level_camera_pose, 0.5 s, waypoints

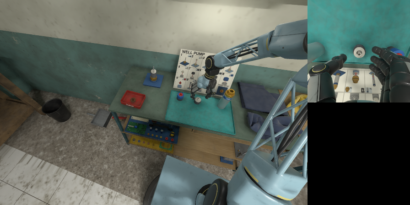R 334 708 585, 0 100 0, -97 0 24, 70, tips 0 -48 176, 30 46 178, 0 46 178, -30 45 178. Camera 792, 0 81 59, 100 0 0
R584677396500600500403500524070t500500500i500500500m500500500r500500500

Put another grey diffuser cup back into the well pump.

R584681396500600500403500524071t500501500i500499500m500499500r500499500
